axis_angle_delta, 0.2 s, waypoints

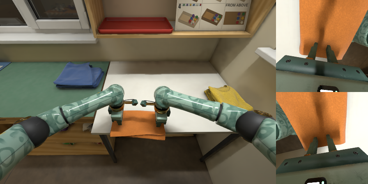R 486 -109 784, 1 0 -100, 100 -3 1, 30. L 498 97 783, 0 0 -100, -100 3 0, 30. Base. Head 0 46. Camera 152 0 1361, 70 0 -72, 0 -100 0

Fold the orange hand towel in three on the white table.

right position: -1.0 0.0 -0.2; rotation: 0.01 0.12 0.99 1.4
left position: -1.6 0.1 -0.2; rotation: 0.40 0.43 0.81 1.2; gripper: 3.0
base: 0.1 0.0 0.0
head: 0.0 -0.4
